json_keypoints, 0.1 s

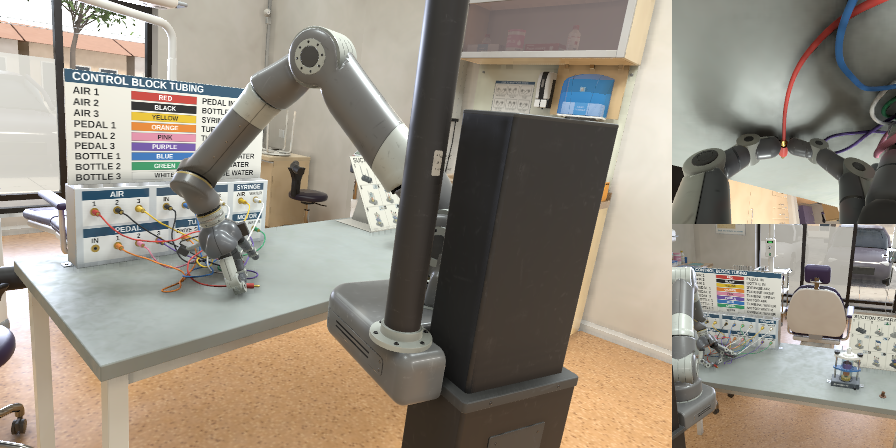R 481 233 846, -3 -43 -90, 94 -31 11, 7, tips 0 -16 157, 30 127 155, 0 14 160, -30 125 157. Base. Camera -573 540 1283, 87 -44 -24, -43 -90 10
{"arm": {"points": [485.1, 284.6, 954.9, 468.6, 237.6, 844.9, 494.0, 229.2, 847.9], "thumb": [0.0, -16.2, 156.8], "index": [30.3, 127.0, 154.6], "middle": [0.0, 14.1, 160.3], "ring": [-30.3, 124.6, 157.1]}, "base": [0.0, 0.0, 0.000]}

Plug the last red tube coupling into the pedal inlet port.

{"arm": {"points": [486.3, 284.3, 951.2, 471.6, 236.0, 841.8, 492.1, 229.3, 844.2], "thumb": [0.0, -15.9, 157.8], "index": [30.3, 124.3, 157.2], "middle": [0.0, 10.7, 160.3], "ring": [-30.3, 125.0, 156.7]}}
